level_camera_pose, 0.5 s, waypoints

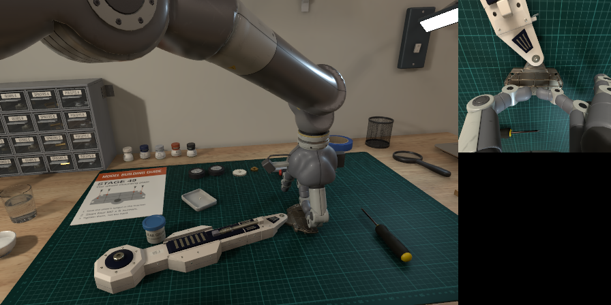R 164 381 559, 3 100 6, -3 -6 100, 7, tips 0 -18 157, 30 115 165, 0 13 160, -30 115 165. Camera 396, -1 37 93, 100 4 0
R541595390503600506497494600007t500500500i500500500m500500500r500500500

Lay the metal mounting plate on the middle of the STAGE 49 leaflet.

R541588390503600507497493600000t500504498i500484509m500491495r500484509
